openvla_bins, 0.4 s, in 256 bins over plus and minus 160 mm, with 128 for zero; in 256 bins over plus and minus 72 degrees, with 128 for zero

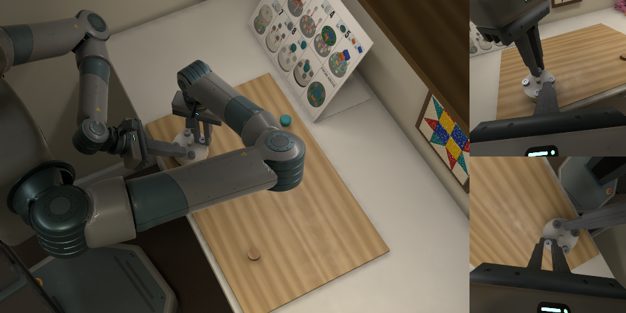R -85 -47 1737, 2 52 85, -95 -25 17, 19. L -145 -12 1718, 78 14 60, 24 83 -51, 0. Base. Camera 1534, -2 -52 -86

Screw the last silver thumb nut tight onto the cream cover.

128 128 128 129 171 198 26 128 128 128 128 128 128 0 128 128 128
